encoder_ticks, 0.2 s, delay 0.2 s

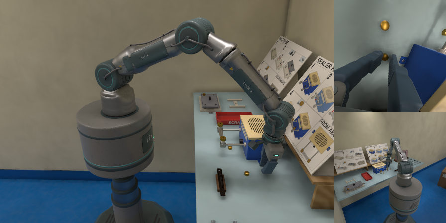R joints 14 59 75 16 53 -35, 664 -109 24, -5 23 -97, -16 96 24, 20. Torso joints 205. Base. Camera 527 -956 644, -24 87 -43, 97 25 -5
2213,2725,2903,2226,2646,1654,20,205,0,0,2048

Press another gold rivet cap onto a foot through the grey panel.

2214,2743,2896,2229,2635,1649,20,205,0,0,2048
